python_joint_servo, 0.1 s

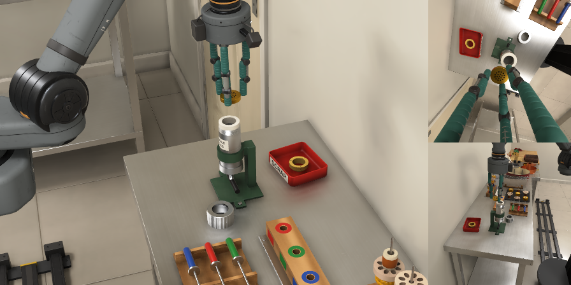R joints 12 -40 37 84 -19 68 -145, 587 161 241, 1 0 -100, -44 -90 -1, 44. Torso joints 863. Camera 230 -1125 1031, 20 80 -57, 96 -27 -5
arm.servo_j([0.212, -0.695, 0.648, 1.474, -0.327, 1.184, -2.522])
arm.gripper.move(0.044)
torso.move(0.863)

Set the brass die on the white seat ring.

arm.servo_j([0.272, -0.725, 0.617, 1.573, -0.304, 1.113, -2.490])
arm.gripper.move(0.035)
